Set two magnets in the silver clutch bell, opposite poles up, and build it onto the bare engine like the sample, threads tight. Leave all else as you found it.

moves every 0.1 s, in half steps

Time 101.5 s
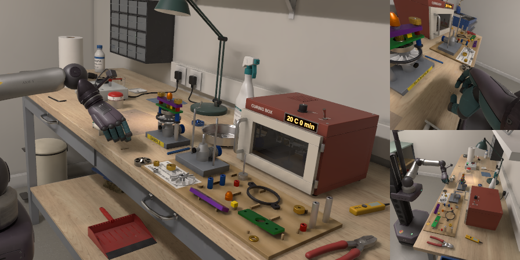C518 R455615543532592523564497423008t517530607i518564608m506543574r490540566l479539560e339583515

R499500499510530498500
R499500499
hold
hold
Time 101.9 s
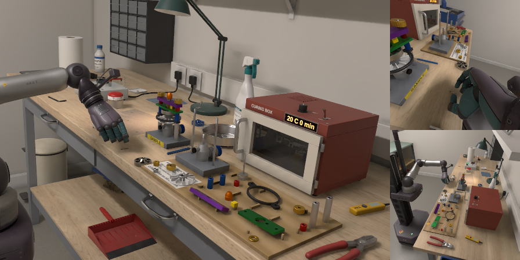C518 R455615543536591522553500415008t517530607i518564608m506543574r490540566l479539560e340586517

hold
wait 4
R510510495t500502499i500498499
R517522494t501504498i501496498m500500498r500500498l500500498
R521530492t500501499i500499499m500501500r499500500l501500500
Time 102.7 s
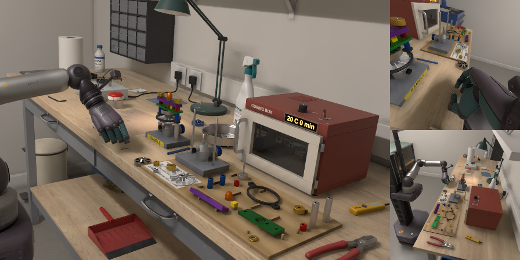C518 R456617543536591522553500415006t518532606i518562607m506543573r490540565l479539559e341586518

R515530492500502500500t500503499i500498499m500500499r500500499l500500499
R511526494t500503499i500497499m500500497r500500497l501500497
R505522494l501500497
R503514497t500498501i500501501m500500502r500500502l500500502
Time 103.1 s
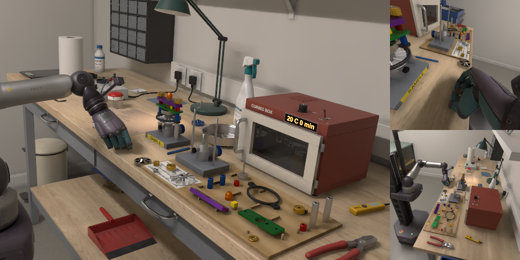C518 R458621543536591522552500415001t518535605i518559606m506543570r490540562l479539556e342588519

R500508497t500497502r500500502l500500502
Rm500500502r500500502l500500502
Rt500504501i500496501m500501502r500500501l500500501
hold
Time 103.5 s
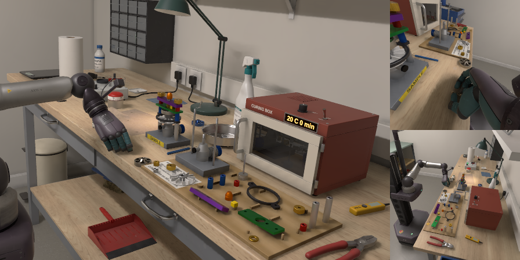C518 R458622542536591522552500415003t518533606i518560608m506543573r490540565l479539559e342588519

Ri500495500
Ri501495500
Ri501495500
Rt500502500i501495500
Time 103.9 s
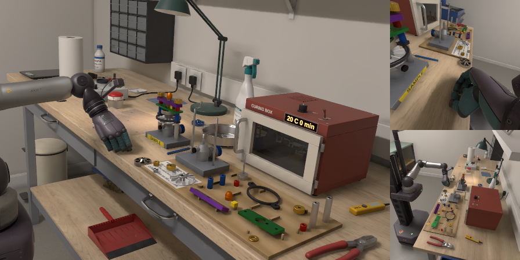C518 R458622542536591522552500415000t518537606i519554608m507544574r490540566l479539559e342588519

hold
Rt500504500
Rt500501499i500498498m500500499
Rt500503498i501496497m500500497r500500498l500501498
